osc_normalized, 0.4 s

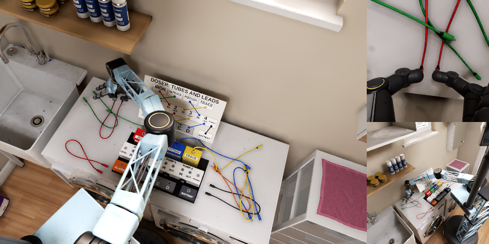R 644 634 52, -7 10 -99, -54 83 12, 15, tips 0 -20 158, 30 125 157, 0 18 160, -30 125 157. Base. Camera 169 -161 1401, 39 28 -88, 64 -76 5

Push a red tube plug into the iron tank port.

[0.035, 0.015, -0.224, 0.025, -0.038, -0.182, 0.81, 0.000, 0.000, 0.000, 0.000, 0.000, 0.000, 0.000, 0.000, 0.000, 0.000, 0.000, 0.000, 0.000, 0.000, 0.000]
